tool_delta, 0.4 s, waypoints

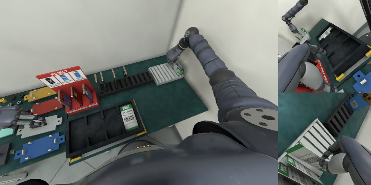R 251 539 590, 23 91 33, -87 35 -34, 0, tips 15 42 124, 17 53 125, 7 44 67, -9 40 59, -21 40 54. L -475 463 116, 17 98 6, -97 17 -17, 90, tips 15 6 124, 24 -100 125, 6 -99 125, -10 -40 66, -22 -39 60. Base. Camera 674, 0 85 52, 100 0 0

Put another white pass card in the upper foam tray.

R559569431497512496500t501509497i501490496m500501496r500501498l499500498 L500500500t500500500i500500500m500500500r500500500l500500500 B500500500
